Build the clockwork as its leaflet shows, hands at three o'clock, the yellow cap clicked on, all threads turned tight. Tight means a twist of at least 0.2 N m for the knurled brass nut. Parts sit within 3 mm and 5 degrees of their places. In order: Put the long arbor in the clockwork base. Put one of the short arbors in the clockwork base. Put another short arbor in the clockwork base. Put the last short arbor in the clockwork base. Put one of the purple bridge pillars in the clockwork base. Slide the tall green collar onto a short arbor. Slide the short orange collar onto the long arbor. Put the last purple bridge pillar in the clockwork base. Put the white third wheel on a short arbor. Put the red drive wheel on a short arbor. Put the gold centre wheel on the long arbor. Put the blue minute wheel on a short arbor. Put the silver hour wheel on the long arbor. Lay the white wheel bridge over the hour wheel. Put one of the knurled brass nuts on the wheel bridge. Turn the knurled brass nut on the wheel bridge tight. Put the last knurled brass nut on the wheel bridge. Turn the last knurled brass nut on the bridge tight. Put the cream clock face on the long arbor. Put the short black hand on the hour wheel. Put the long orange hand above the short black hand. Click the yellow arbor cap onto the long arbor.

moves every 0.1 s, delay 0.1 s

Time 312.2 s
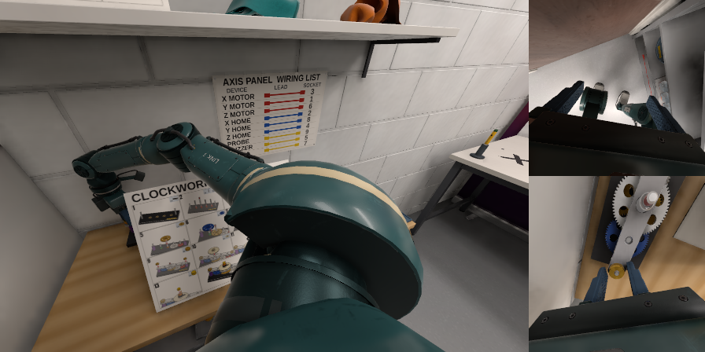C534 R392618356500600500586500449035e463545340 L433667222492599509517493598110e465615147 E428534

R500500500500446500500
R500500499500446500500
R500500500500446499500
R500501500499446499500e500501500
R499500500499446499500
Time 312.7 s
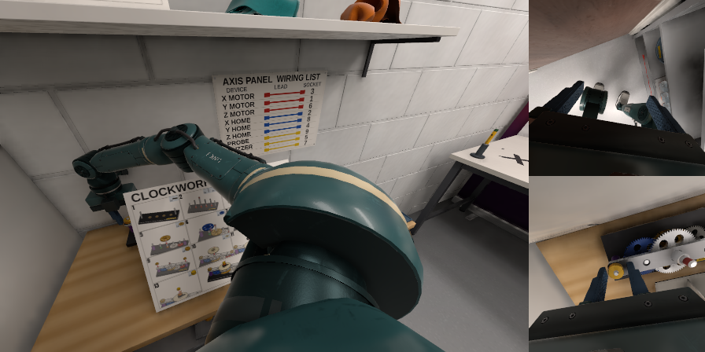C534 R392618355500600501590500543035e464546341 L433666222492599509517493598110e465615147 E428534

R499500500500446500500
R500501501500446500500
R501500500499446500500e502501502
R501500500499445499500
R500500500500446499500
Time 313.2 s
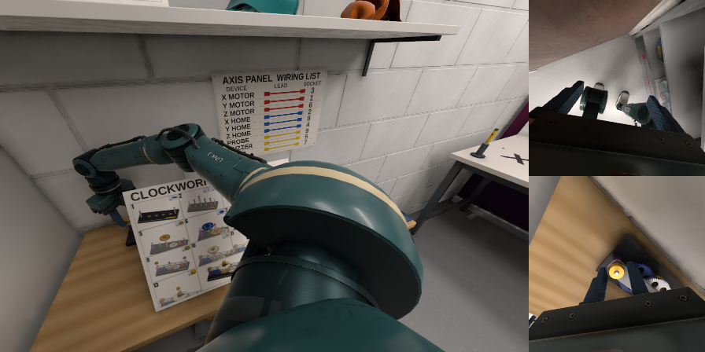C534 R392617355499600500516500599035e465546341 L433666222492599509517493598110e465615147 E428534

R500500500500445500500e499500500
R500500500499450500500
R500500500500468500500
R499501500500487500500
R499500500
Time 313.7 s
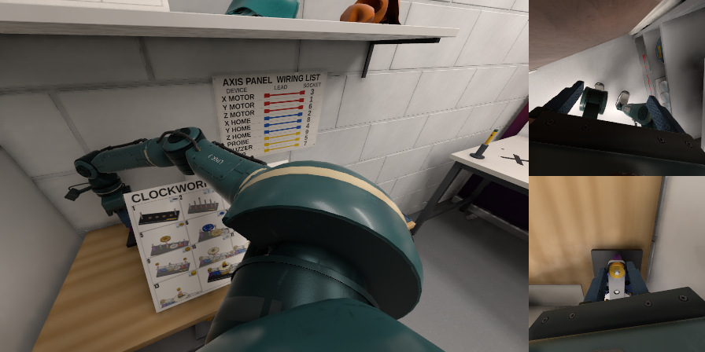C534 R392619355499600500442500582035e465548341 L433667222492599509517493598110e465615147 E428534

hold
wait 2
R500500500500500500465
hold
R499500500
hold
